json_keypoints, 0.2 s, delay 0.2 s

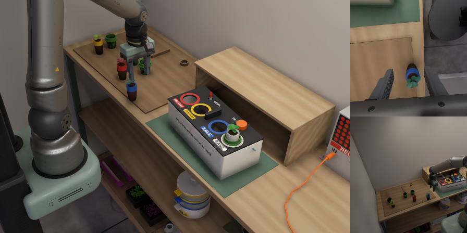R 408 122 146, 0 -1 -100, -100 0 0, 53. Base. Camera -201 -912 921, 46 62 -63, 80 -59 0
{"arm": {"points": [408.1, 122.5, 265.5, 443.9, 121.8, 145.4, 371.4, 121.8, 145.7]}, "base": [0.0, 0.0, 0.000]}

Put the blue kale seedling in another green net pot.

{"arm": {"points": [401.1, 169.7, 251.0, 436.9, 169.5, 130.9, 364.4, 169.4, 131.1]}, "base": [0.0, -0.2, 0.000]}
